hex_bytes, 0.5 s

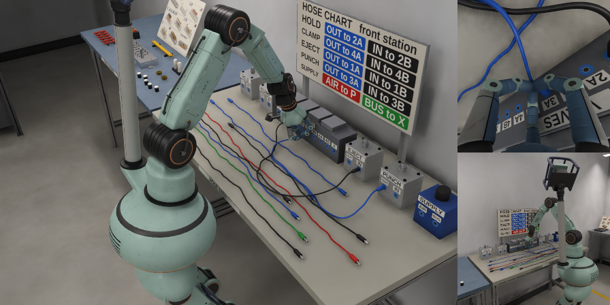R 209 961 1508, 32 94 14, 60 -32 73, 0, tips 0 -9 133, 10 1 134, -5 0 133. Base. Camera 1004, -4 56 83, 100 7 0

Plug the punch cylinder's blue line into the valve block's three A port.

8267A07D8800800800CEC8008008008008008008008008008018007FF
